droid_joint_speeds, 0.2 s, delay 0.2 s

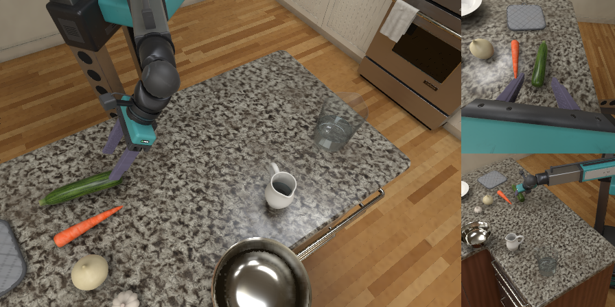R joints 57 93 184 -39 -86 -99, 308 -707 94, -46 -43 -77, -68 74 -1, 73. Torso joints 665. Camera 688 -953 683, -15 52 -84, 95 31 2

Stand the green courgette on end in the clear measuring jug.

[0.16, -0.17, 0.041, 0.06, 0.14, 0.03, 0.43, 0.000]
